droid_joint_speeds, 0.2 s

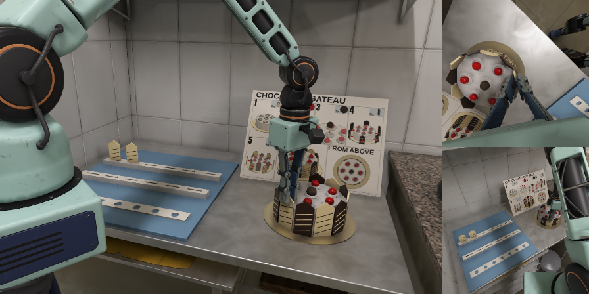R joints -19 49 -32 100 37 41 60, 545 -43 896, 2 0 -100, -100 5 -2, 12. Torso joints 424. Base. Camera -16 -477 1251, 60 73 -33, 78 -63 2

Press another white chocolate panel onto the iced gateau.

[0.00, 0.00, 0.00, 0.00, 0.00, 0.00, 0.00, 0.87, 0.000, 0.000, 0.000, 0.00]
